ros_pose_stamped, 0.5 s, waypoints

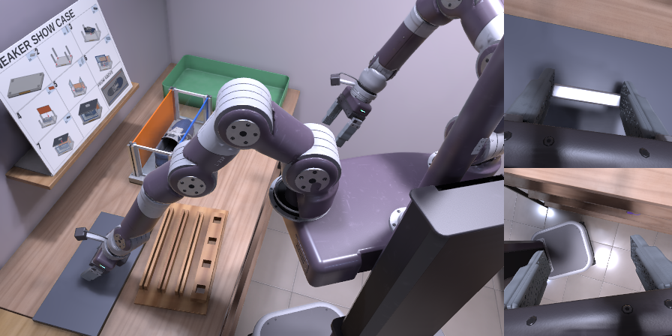R 351 -31 280, -2 43 -90, 99 -12 -7, 94. L 217 657 39, 28 52 -81, 88 -47 0, 75. Base. Camera -407 461 993, 66 -23 -71, -26 -96 7
right_pose: {position: {x: 0.3512, y: -0.0311, z: 0.2796}, orientation: {x: -0.734, y: -0.642, z: -0.140, w: 0.173}}
right_gripper: {position: 0.0940}
left_pose: {position: {x: 0.2172, y: 0.6569, z: 0.0391}, orientation: {x: -0.814, y: -0.491, z: -0.267, w: 0.158}}
left_gripper: {position: 0.0750}
base: {forward: 0.0000, left: 0.0000, turn_left: 0.000}

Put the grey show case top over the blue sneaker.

right_pose: {position: {x: 0.3519, y: -0.0310, z: 0.2794}, orientation: {x: -0.734, y: -0.642, z: -0.140, w: 0.173}}
left_pose: {position: {x: 0.3146, y: 0.6076, z: 0.1938}, orientation: {x: -0.829, y: -0.494, z: -0.225, w: 0.136}}
left_gripper: {position: 0.0646}
base: {forward: 0.0002, left: -0.0001, turn_left: 0.000}
